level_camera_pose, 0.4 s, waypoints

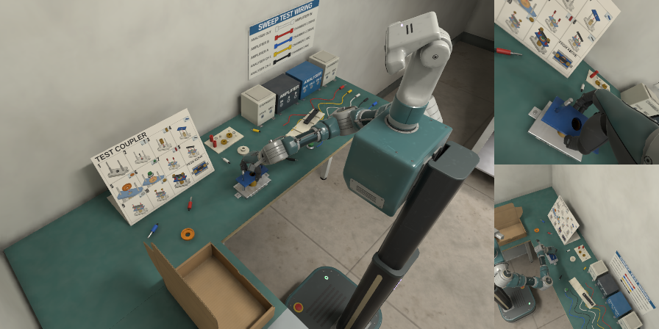R 20 1038 931, -1 100 1, -69 -1 72, 50, tips 15 14 124, 24 79 126, 6 79 125, -10 43 56, -22 42 51. Base. Camera 1113, 0 72 69, 100 0 0
R505759483499600501431499572050t500500500i500500500m500500500r500500500l500500500 B500500500

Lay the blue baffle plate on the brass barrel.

R505759483499600501431499572055t500497500i500503500m500503500r500500501l501499501
